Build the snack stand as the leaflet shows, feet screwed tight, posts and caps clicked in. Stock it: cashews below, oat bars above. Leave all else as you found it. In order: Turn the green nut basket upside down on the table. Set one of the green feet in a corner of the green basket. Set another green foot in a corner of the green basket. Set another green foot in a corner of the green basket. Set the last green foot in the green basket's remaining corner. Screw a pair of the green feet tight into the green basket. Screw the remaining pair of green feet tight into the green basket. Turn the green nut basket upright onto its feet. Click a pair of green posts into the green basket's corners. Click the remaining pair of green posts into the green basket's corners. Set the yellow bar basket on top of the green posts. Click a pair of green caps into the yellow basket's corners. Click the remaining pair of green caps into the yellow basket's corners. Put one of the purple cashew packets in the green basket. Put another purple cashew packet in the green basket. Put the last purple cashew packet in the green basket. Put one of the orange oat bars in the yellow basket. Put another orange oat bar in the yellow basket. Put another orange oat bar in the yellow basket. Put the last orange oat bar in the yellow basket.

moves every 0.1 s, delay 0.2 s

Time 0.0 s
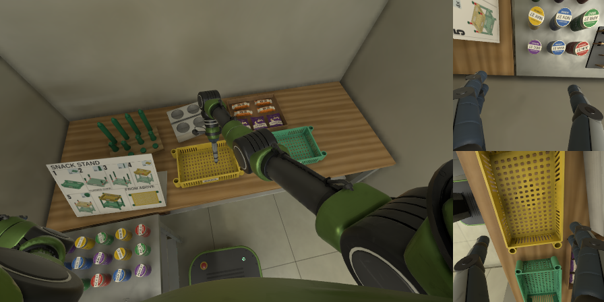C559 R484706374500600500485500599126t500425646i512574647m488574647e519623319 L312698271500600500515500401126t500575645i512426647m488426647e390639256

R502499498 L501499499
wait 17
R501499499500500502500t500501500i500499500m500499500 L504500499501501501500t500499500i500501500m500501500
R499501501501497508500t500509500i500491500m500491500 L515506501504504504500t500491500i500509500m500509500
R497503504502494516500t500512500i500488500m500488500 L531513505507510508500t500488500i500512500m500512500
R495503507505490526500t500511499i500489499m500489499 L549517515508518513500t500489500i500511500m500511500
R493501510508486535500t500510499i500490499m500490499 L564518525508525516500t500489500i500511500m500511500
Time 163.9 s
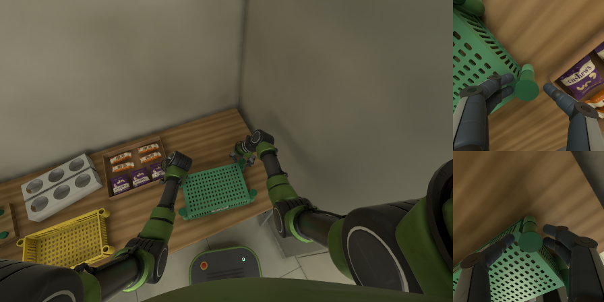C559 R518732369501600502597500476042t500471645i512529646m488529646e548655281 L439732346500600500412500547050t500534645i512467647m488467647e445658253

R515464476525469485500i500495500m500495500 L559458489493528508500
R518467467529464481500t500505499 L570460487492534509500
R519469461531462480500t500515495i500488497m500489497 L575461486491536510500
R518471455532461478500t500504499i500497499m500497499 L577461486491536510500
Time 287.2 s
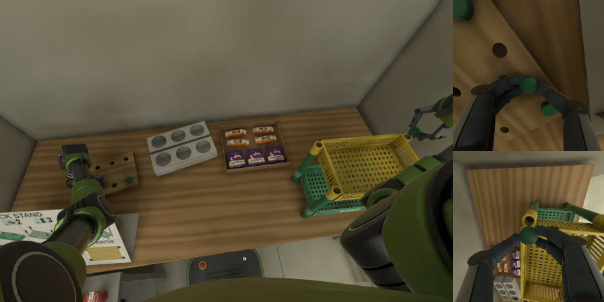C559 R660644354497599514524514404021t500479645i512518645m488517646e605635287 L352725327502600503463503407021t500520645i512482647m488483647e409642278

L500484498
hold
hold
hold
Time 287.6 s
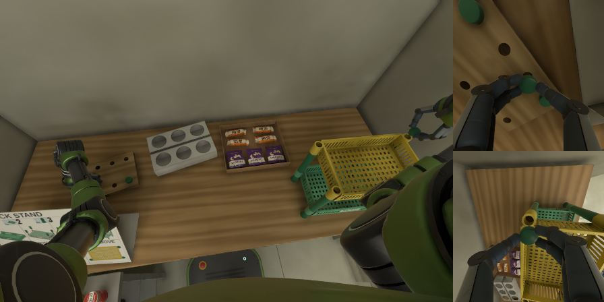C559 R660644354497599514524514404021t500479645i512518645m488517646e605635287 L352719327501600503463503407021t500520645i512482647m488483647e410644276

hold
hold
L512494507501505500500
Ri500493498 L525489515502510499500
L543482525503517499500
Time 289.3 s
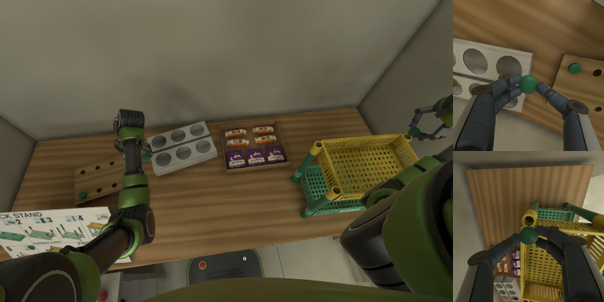C559 R660644354497599514524514404021t500479645i512518646m488518646e605635287 L414696356512599508408514464021t500520645i512482647m488483647e437651274

L576474516503525498500
L577474513503525498500
L577474511502525498500
L578474509502525498500
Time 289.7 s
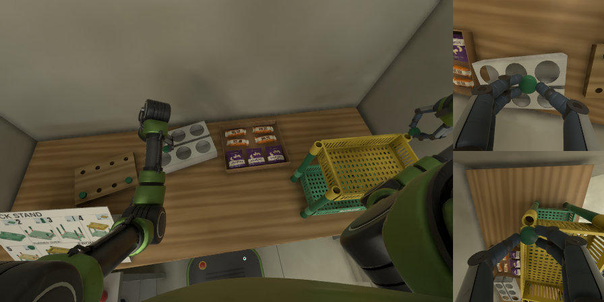C559 R660644354497599514524514404021t500479645i512518646m488518646e604635287 L439688362516599507402516491021t500520645i512482647m488483647e444650276

L578474508502525499500
L578474506503525499500
L578474503503525499500
L578474501503524499500
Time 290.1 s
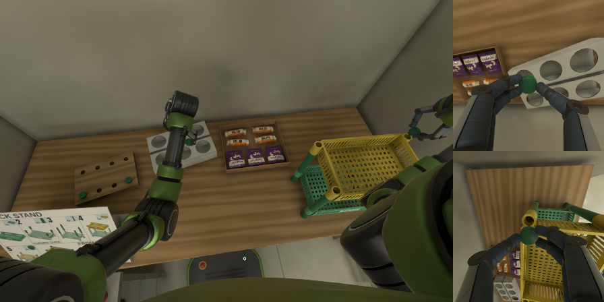C559 R660644354497599514524514404021t500479645i512518646m488518646e604635287 L464680366518598504403517519021t500520645i512482647m488483647e453648280

L578474499503524499500
L578473497503524499500
L578473495503525499500
L578473493503525499500
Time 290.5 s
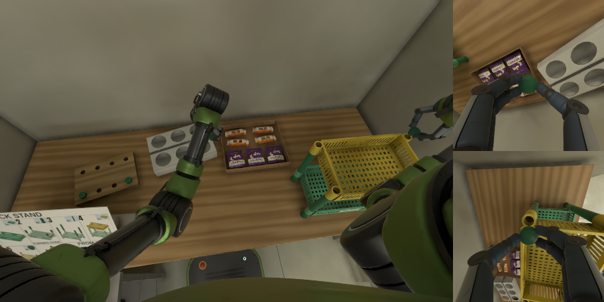C559 R660644354497599514524514404021t500479645i512518646m488518646e604635287 L489671367519598502412516544021t500520645i512482647m488483647e463644283

L578473492503525499500
L577473490503524499500
L577473488503524500500
L576472486503524500500
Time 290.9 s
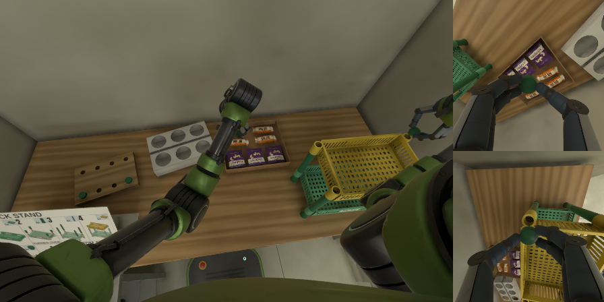C559 R660644354497599514524514404021t500479645i512518646m488518646e604635287 L515663365520598500427515567021t500520645i512482647m488483647e474639285

L576472483504525500500
L576472481504525499500
L576472479504525499500
L575471478504525499500
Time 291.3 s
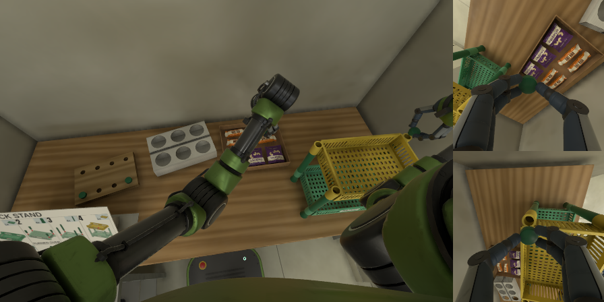C559 R660644354497599514524514404021t500479645i512518646m488518646e604635287 L539654361519598498448512585021t500520645i512482647m488483647e486632286

L574471476505525500500
L573471474505525499500
L571472473505524499500
L561480475504521499500
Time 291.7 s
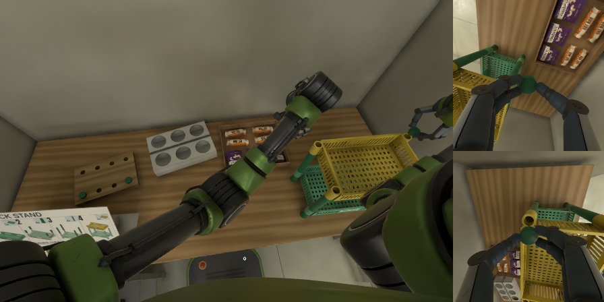C559 R659644354497599514524514404021t500479645i512518646m488518646e604635287 L564646354518598497474507596021t500520645i512482647m488483647e498622285

L549490479504517499500
L530503485502511499500
L515510492
L504511496
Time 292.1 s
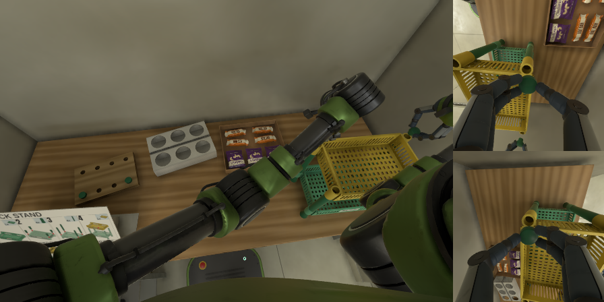C559 R659644354496599514524514404021t500479645i512518646m488518646e603635287 L581641348517598497494504600021t500520645i512482647m488483647e506615283

hold
hold
hold
hold
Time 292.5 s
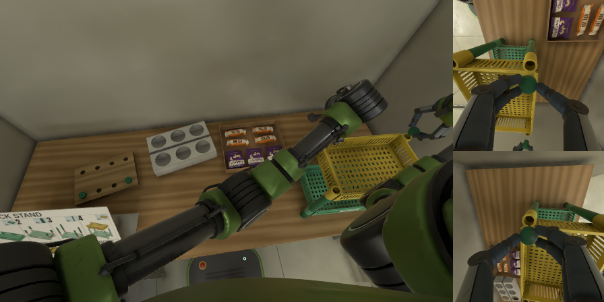C559 R659644354497599514524514404021t500479645i512518646m488518646e604635287 L583644347518598497496504600021t500520645i512482647m488483647e507616282

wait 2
L497499499
Rt500511496m500492498
hold
L498498498
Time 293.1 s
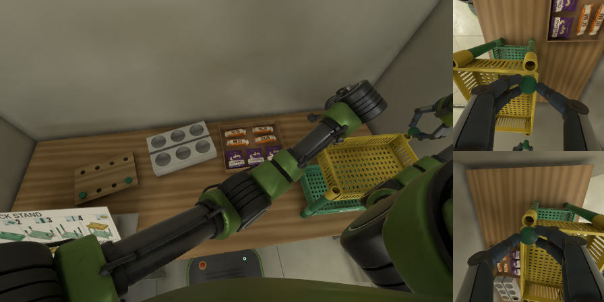C559 R659644354496599514524514404021t500480645i512518646m488518647e604635287 L583645347518598497496504600021t500520645i512482647m488483647e506616282

hold
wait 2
R502503500 L496503499500500501500
R504507502 L493507499
R507511504 L490511499
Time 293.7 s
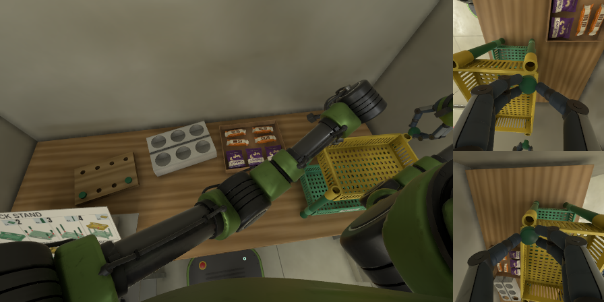C559 R659644354496599514524514404021t500480644i512518646m488518647e604635287 L582644347518598497496504600021t500520645i512482647m488483647e506616282

R507512504 L489512499500500501500
R505511503 L491512499
R502509500 L494510499
R500506499 L497507499
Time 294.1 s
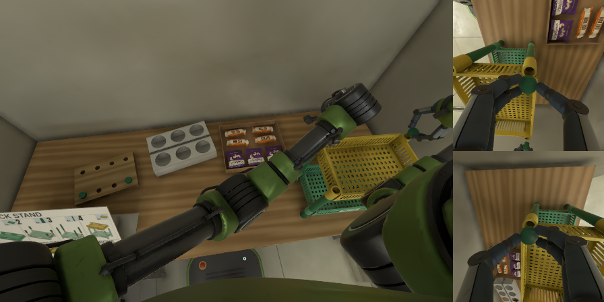C559 R662648355496599514524514404021t500480644i512518646m488518647e604635287 L580648347517599497496504600021t500520645i512482647m488483647e504619281

R499503497 L497504498
R499502497 L497503498
R499501497 L497502498
R499502498499500500500 L497502499500500502500
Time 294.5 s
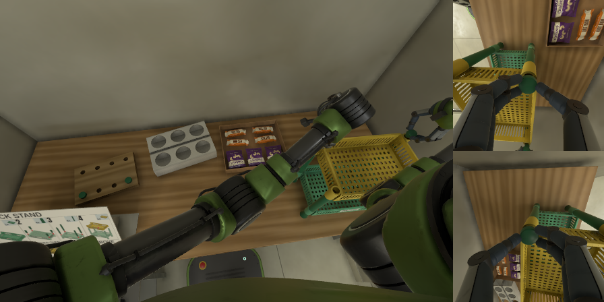C559 R662650355496599514524514404021t500480644i512518646m488518647e604636287 L579650347516599497496504600021t500520645i512482647m488483647e504620281

R499502499497500499500 L499502499500500504500
R499502501493500498500 L501502499500500507500
R498502502490500497500t500510497i500492497m500490497 L503502498500500510500
R498502503488500497500 L504502499500500512500
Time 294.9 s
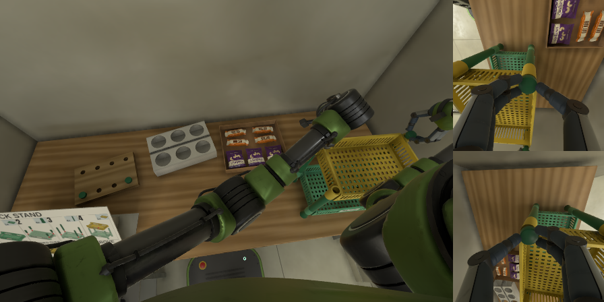C559 R662651355497599512524512404021t500480644i512518646m488518647e604635288 L579651347514599497496504600021t500520645i512482647m488483647e505619281

R498502503488500497500 L504502498500500512500
R498501502 L502501499500500509500
L500500498
hold
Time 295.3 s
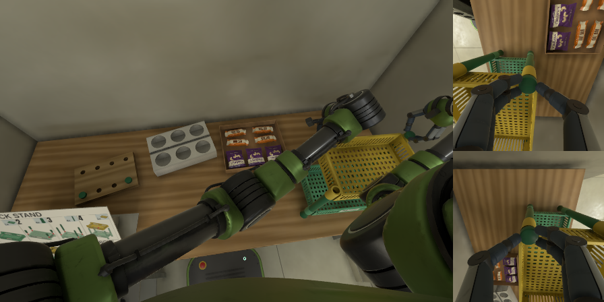C559 R662652356500600499524499403021t500480644i512518646m488518647e603633292 L580652347501600496495504600021t500520645i512482647m488483647e510611282

hold
hold
hold
Rt500505499i500496499m500495499 Lt500492498i500508498m500507498
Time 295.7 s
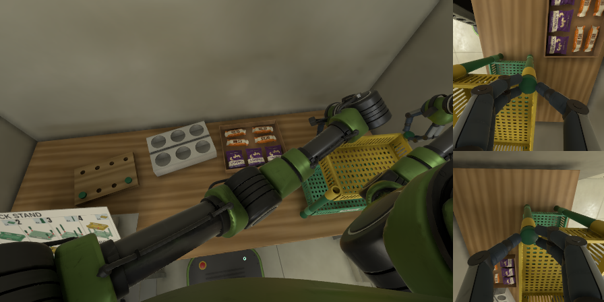C559 R662653356501600497524497403021t500480644i512518646m488518647e603633292 L580653347498600496495504600021t500520645i512482647m488483647e511610282

Rt500501500i500499500m500499500 Lt500501500i500501500m500501500
Rt500499500i500502500m500501500 Lt500501500i500499500m500499500
Rt500497500i500503500m500503500 Lt500502500i500497500m500497500
Lt500503500i500496500m500496500
